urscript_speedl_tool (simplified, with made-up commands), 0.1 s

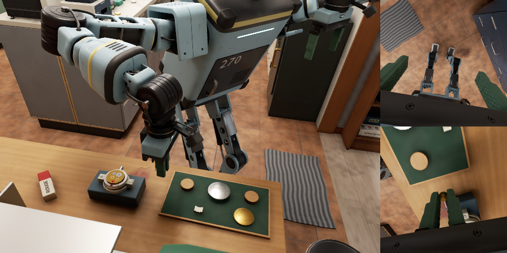R -51 502 471, 0 100 -1, -29 -1 -96, 12. L 402 324 797, 0 100 0, -82 0 -58, 110. Base. Camera 600, 2 62 79, 100 -3 0

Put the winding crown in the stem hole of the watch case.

right: speedl(in_tool([-0.110, -0.051, -0.018, 0.00, 0.02, -1.82]), a=5)
right: rq_move(239)
left: speedl(in_tool([0.000, 0.000, 0.000, 0.00, 0.00, 0.00]), a=5)
left: rq_move(0)
set_base([0.000, 0.000, 0.00])
